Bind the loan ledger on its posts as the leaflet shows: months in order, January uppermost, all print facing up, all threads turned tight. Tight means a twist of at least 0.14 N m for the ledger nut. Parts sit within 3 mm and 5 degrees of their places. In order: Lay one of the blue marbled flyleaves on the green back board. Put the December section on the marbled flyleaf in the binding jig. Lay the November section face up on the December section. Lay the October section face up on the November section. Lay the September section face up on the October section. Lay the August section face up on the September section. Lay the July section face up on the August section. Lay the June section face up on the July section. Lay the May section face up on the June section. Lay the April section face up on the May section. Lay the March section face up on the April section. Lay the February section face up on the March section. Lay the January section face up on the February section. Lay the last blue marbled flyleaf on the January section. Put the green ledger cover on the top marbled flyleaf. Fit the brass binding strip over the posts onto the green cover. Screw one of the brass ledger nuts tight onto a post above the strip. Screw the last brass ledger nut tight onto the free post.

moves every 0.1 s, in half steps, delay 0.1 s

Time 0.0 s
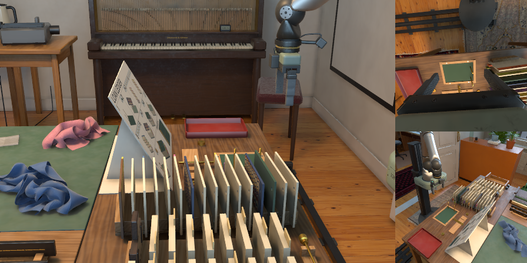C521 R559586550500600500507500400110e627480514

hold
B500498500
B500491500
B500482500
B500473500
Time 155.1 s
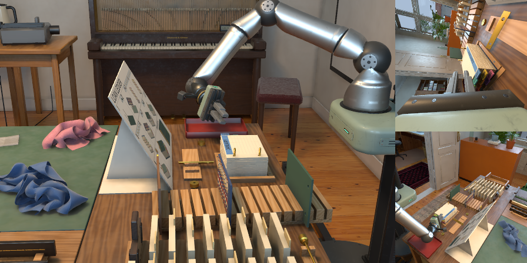C521 R520611578537521409462592506013e560537656

R494482452494496537500
R493488440493496535500
R493492432495496535500
R492494426495496535500
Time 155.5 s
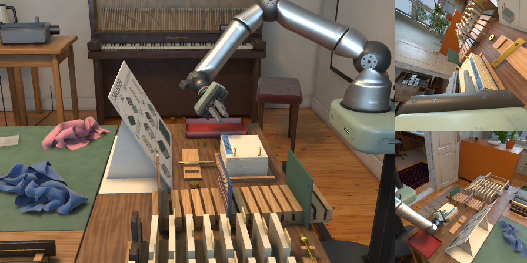C521 R519608565533527409438578500013e560534652

R490494427495498535500
R492494426493498535500
R492492426493498535500e491506481
R492494426495498535500e489510481
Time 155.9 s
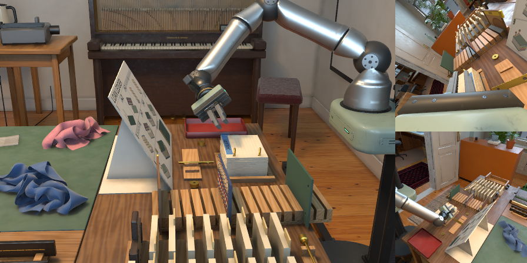C521 R517606548527531409419558495013e558534647

R491494429495498535500e488508478
R491498431493496535500
R491506431493496535500
R494510434495498535500
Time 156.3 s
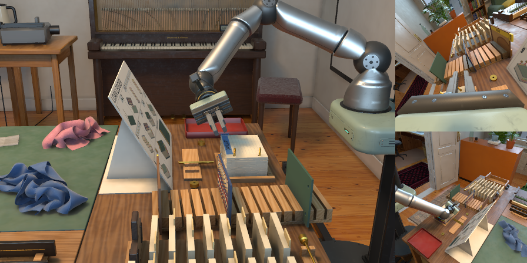C521 R515606532521533408406533491013e555537641

R492514438495498535500
R493516440493498535500
R491514445495498531500
R495510458498498523500
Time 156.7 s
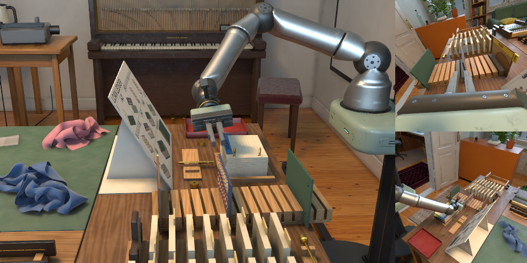C521 R513609518514534407401507488013e551543636

R498506474498500514500
R498504490497500509500
R500502498
R500500500
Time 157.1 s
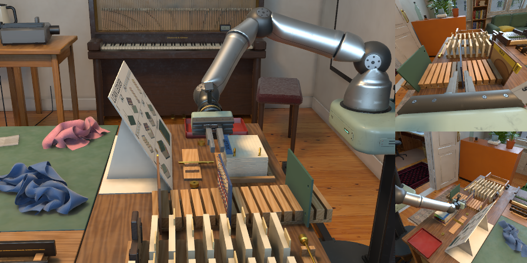C521 R513610515512534407401499487013e550546635

hold
R502500498
R501504492502500498500
R501506484
R504510473
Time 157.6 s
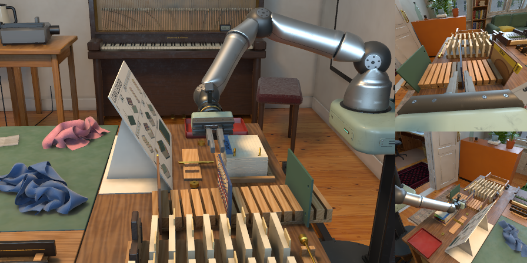C521 R513611514512534407401501487013e550546633

R505514467500502500500
R503514465
R503510469
R504510475
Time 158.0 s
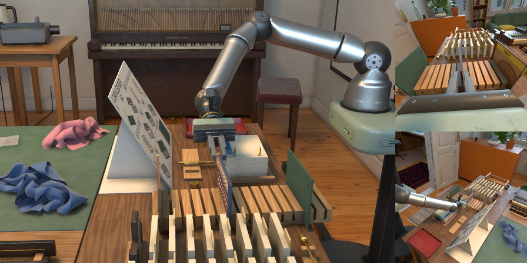C521 R514613507512534407401501488013e549549629

R501506482
R500502490
hold
hold
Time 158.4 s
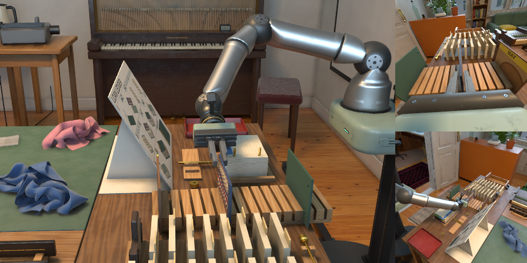C521 R515615503512534407401501488013e548550626

R500500502500500500487
hold
hold
R500500500
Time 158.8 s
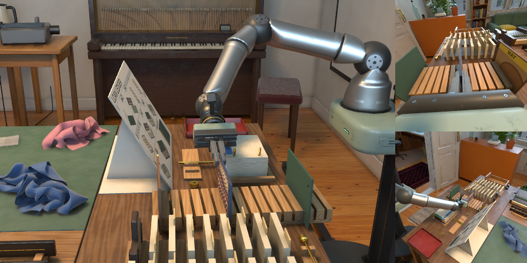C521 R515615503511534407401500488004e548550626

R500498500
R500490500
R500478500
R499458506
R499438516
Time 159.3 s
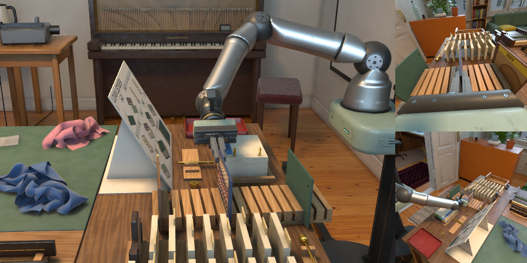C521 R514610504511534407401501488004e549546626

R497424533e520446527
R495420545e526442536
R493418556e532438537
R493422560500500498500e536440535
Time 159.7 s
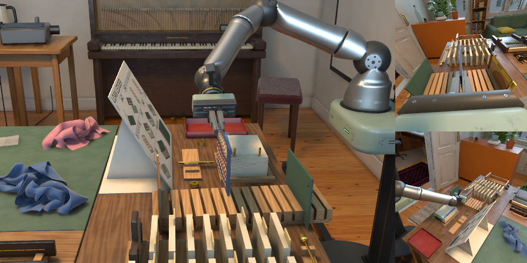C521 R513594512511535407401500488004e553536631

R496438563500500490500e532452533
R500460565501500482500e525466530
R502482566502500473500e519480527
R505498568503500467500e514492526
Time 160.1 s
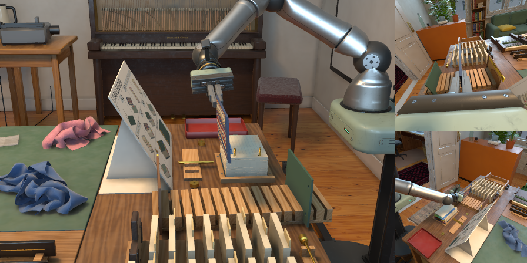C521 R513582526514534407401511489004e561525639

R505506570502500463500
R505506570502500463500
R505504570502500463500
R505506568502500463500
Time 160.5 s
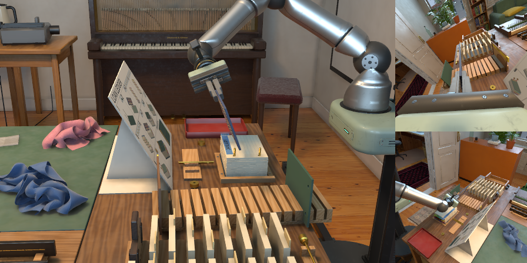C521 R514583544524530408410541490004e564523646

R505506568504502463500
R506508566504502463500
R508514553503500465500
R509524541503500465500
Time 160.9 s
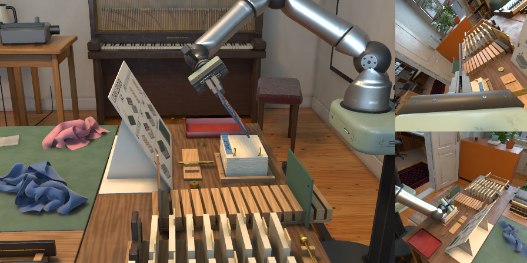C521 R516586558531525408425565492004e565525650

R510532527502500463500
R511536519502500463500
R510538515502500463500e485534508
R511538517504502463500e485536508
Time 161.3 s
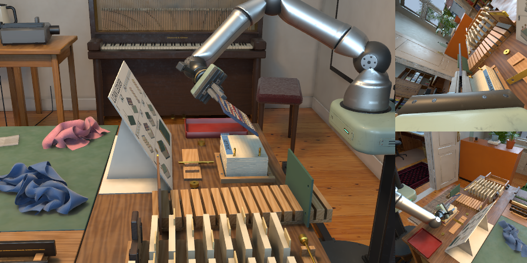C521 R518592563537518409443582494004e562529651

R511538517504502463500
R510538515502500463500
R510538515502500463500
R510538515504502463500
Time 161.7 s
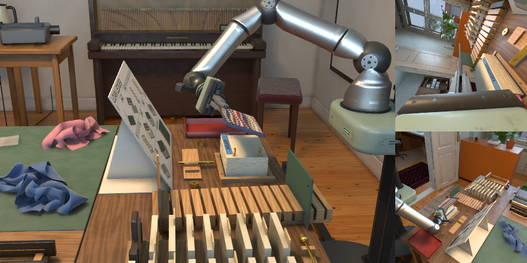C521 R520602567540509409473596497004e558539652

R510538515503502465500
R508538513503500467500
R506536511502500475500
R505534507501500484500
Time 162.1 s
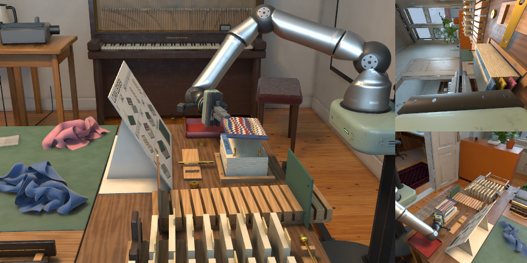C521 R522609569541502409495600500004e556545653

R503526504
R500516500500500498500
hold
R500502500
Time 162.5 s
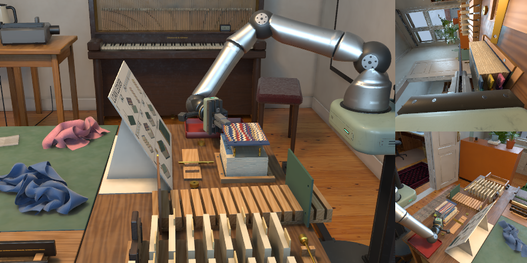C521 R522614570541500409501600500004e555550652

hold
hold
R500506500504500499500
R500512498508502501500
R500512498510502500500
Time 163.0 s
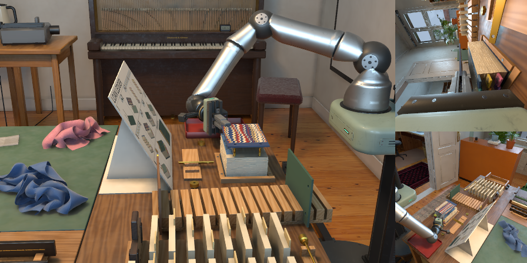C521 R522616570540503408500600503004e555549652

R500512500512500500500
R502510500510500500500
R504504499506500501500
R498502500504500501500
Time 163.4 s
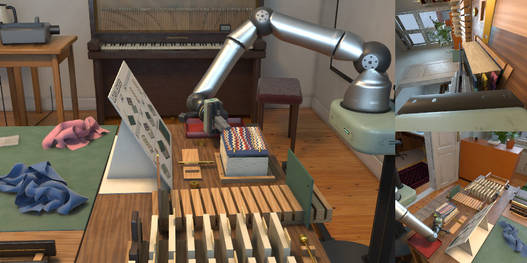C521 R523618570540510409500599510004e555546651

R492502499504498499500
R496502499
R502502500500502500500
hold
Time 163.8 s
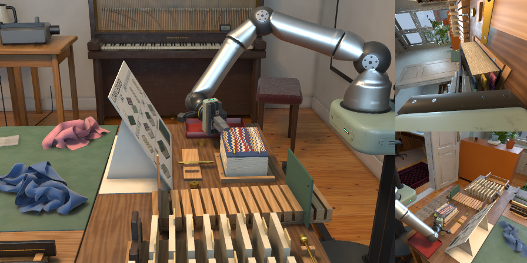C521 R522618570540511409500599512004e555546650

hold
hold
R502500500500500500510
R502500500500500500509
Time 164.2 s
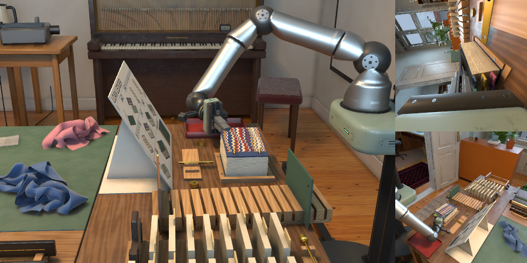C521 R522618570540512409499599512009e555546650

hold
hold
R499500504e501504508
R498500512
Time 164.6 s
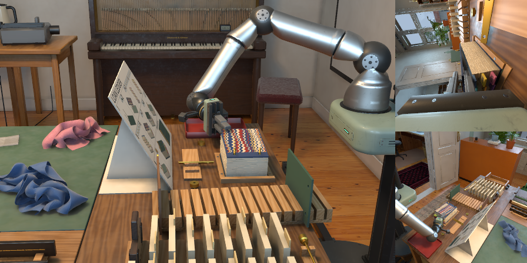C521 R522618570540511409499599512013e555546650

R496500527
R496500539
R496496541499500504500
R499490531498498512500
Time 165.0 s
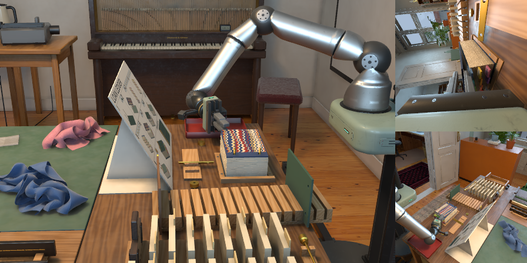C521 R522618577540512409498599512013e557546654

R504484512498498523500
R509478493495496531500
R512474484495496535500
R511474480495498535500
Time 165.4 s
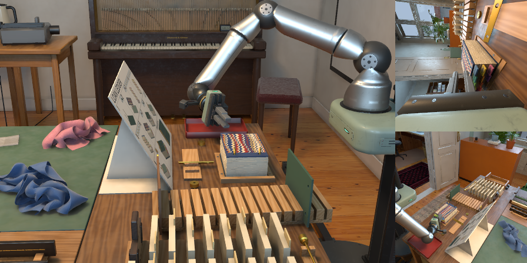C521 R523613577539517409476597509013e560539655

R514476475493496535500e518472511
R517478469494496537500
R524482462494498537500
R534486448494496537500
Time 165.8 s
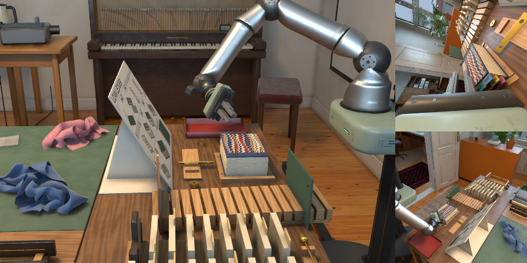C521 R527608570535524409450586503013e563532657

R537494439496496537500
R538494435495498535500
R540492435493498535500
R540494435494496537500
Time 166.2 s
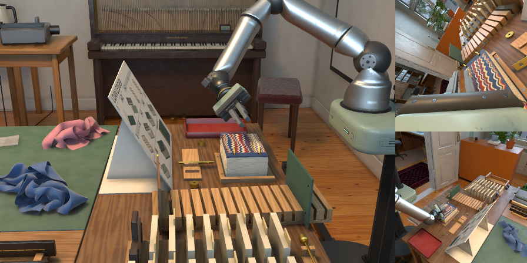C521 R536607556530529409427568498013e565528656

R538494435496496537500e503500504
R538494435495498535500
R539494437493498535500
R537498438494496537500
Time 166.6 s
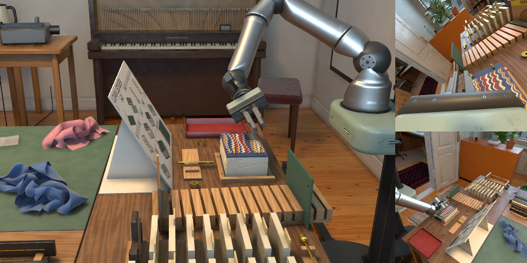C521 R544606543524532408413548494013e565529657

R535504442494496537500
R534508444494498537500
R532510446495498535500
R532510448495498533500
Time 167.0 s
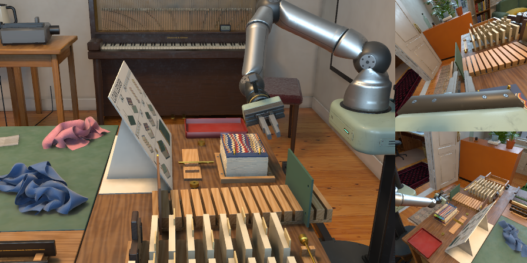C521 R553607528516534407402517490013e561540658

R527510455494498529500
R518506471497498521500
R510504484498498511500
R505502493499500504500
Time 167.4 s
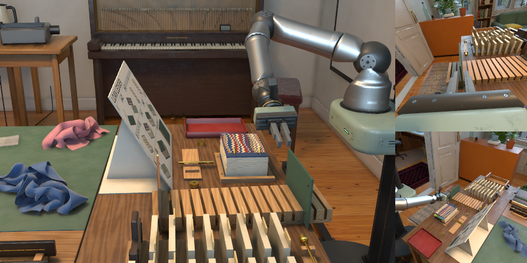C521 R557609521512534407401501488013e557552658

hold
hold
R501504492
R501506484
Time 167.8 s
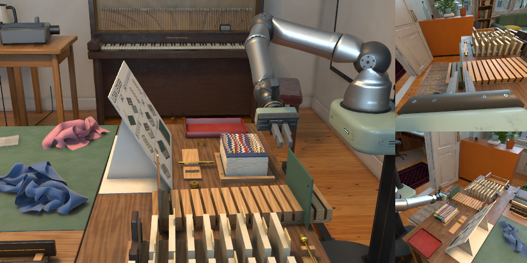C521 R557609520511534407401500488013e556554658

R502510473
R503512467
R503514465
R505512467
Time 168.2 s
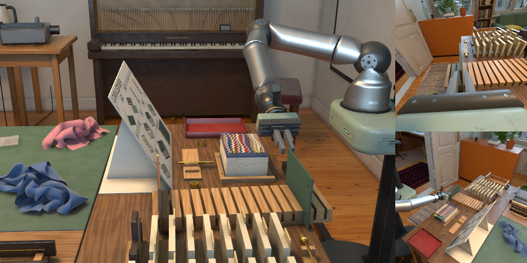C521 R558612513511534407401500488013e553559653

R504510475
R501506484
R499502492
hold
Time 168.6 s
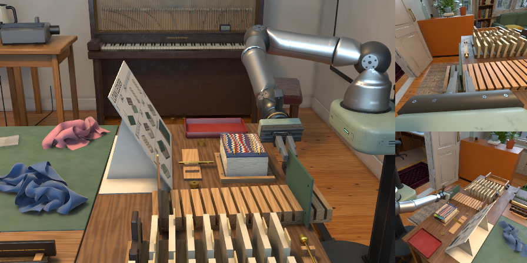C521 R559613509511534407401500488013e551562649

hold
hold
R502500500502500500487
hold
R500500500500500500500
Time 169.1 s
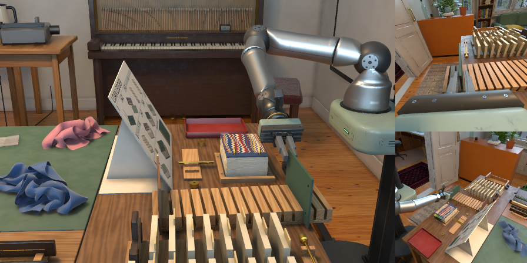C521 R559613509511535407401500488004e551561649

hold
R496500501
R490500500
R479500497
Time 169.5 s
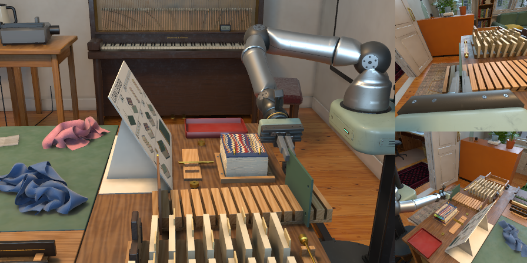C521 R558613509512534407401501488004e551560648

R469500497
R463500496
R461500496
R461500496
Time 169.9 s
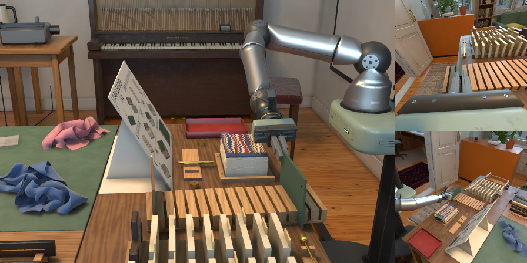C521 R552613509513534407401501487004e551555645

R463500496500504502500
R463500496
R463500496
R465500497
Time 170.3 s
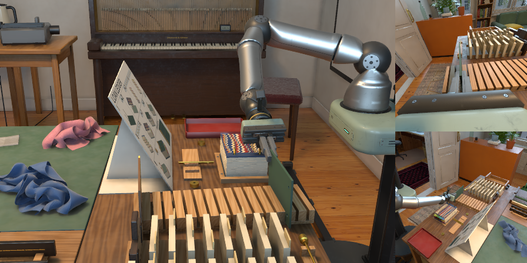C521 R546613508513534407401502487004e551552642

R471500498
R482500499
R496500501
R502500500
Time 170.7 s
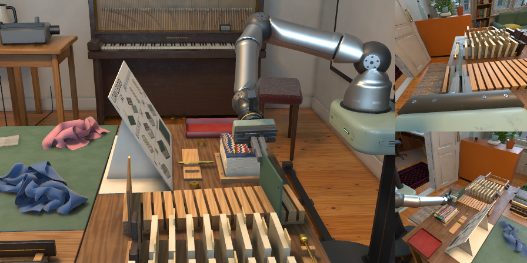C521 R541613507512534407401501488004e551551640

R500500500500500502500
R500500500
hold
hold
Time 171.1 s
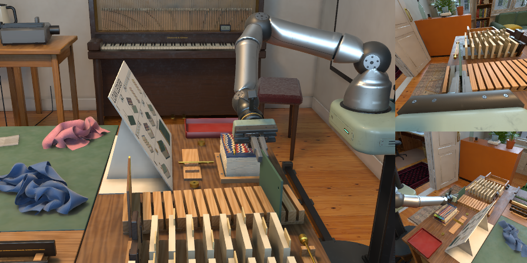C521 R541613507512534407401500488004e551551640

hold
R500490500
R500478502
R499458506
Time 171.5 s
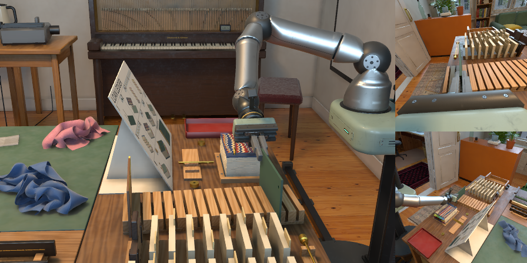C521 R541611507512535407401500488004e551548640

R497440517
R495426533498502500500
R496420549e543426540
R493420558e551422539
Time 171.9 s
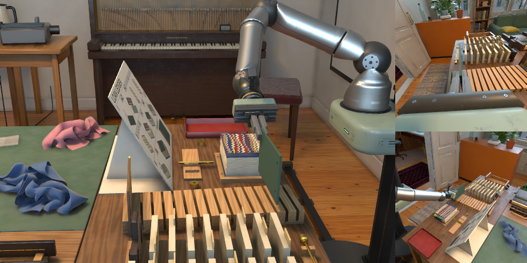C521 R540596515511534407401500489004e558533646

R493424560499498496500e554424534
R490444562500500488500e551438526
R488464565501500482500e542454520
R486484565502500473500e529472516
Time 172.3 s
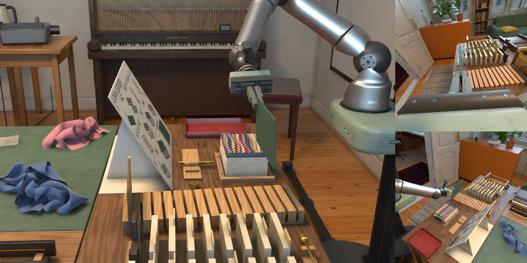C521 R538583529514534407401508489004e570519652

R482500566503500465500
R482506568502502463500
R482506568502502463500
R484506567502500463500
